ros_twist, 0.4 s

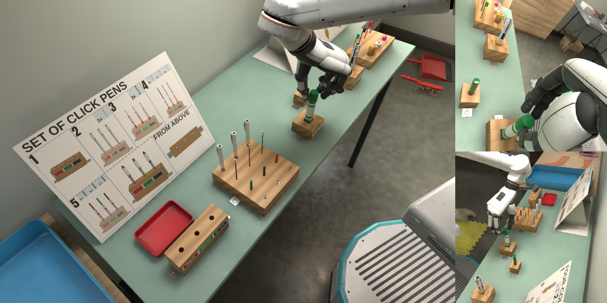R 544 239 150, 2 0 -100, -18 -98 -1, 28, tips 21 42 176, 33 91 178, 9 91 178, -14 57 94, -30 56 85. Camera 55 743 733, 57 -26 -78, -47 -88 -5

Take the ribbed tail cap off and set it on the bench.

twist: {linear: {x: 0.003, y: -0.003, z: 0.001}, angular: {x: 0.00, y: 0.03, z: -1.97}}
gripper: {position: 0.028}
thumb: {thumb_x: 0.000, thumb_y: 0.000, thumb_z: 0.000}
index: {index_x: 0.000, index_y: 0.000, index_z: 0.000}
middle: {middle_x: 0.000, middle_y: 0.000, middle_z: 0.000}
ring: {ring_x: 0.000, ring_y: 0.000, ring_z: 0.000}
little: {little_x: 0.000, little_y: 0.000, little_z: 0.000}
